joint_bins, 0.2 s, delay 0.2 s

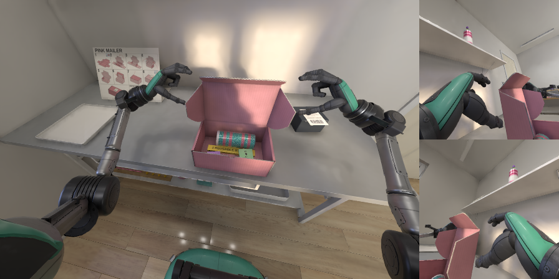R joints 41 27 0 72 127 -72 -56, 594 -198 1030, 14 95 -29, 41 22 89, 90, tips 15 -6 124, 24 99 125, 7 99 126, -10 40 66, -21 39 59. L joints 44 22 4 69 120 -76 -55, 603 189 1030, 12 -95 -30, -41 22 -88, 89, tips 15 5 124, 24 -99 125, 6 -99 125, -10 -40 66, -22 -39 59. Torso joints 215. Base. Head 10 38. Camera 154 15 1263, 67 14 -73, 17 -98 -3

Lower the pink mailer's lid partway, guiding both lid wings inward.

129 128 128 128 128 128 128 238 128 128 128 128 128 128 128 128 128 128 128 128 128 128 128 128 128 128 128 128 128 128 237 128 128 128 128 128 128 128 128 128 128 128 128 128 128 128 128 128 128 128 128 128
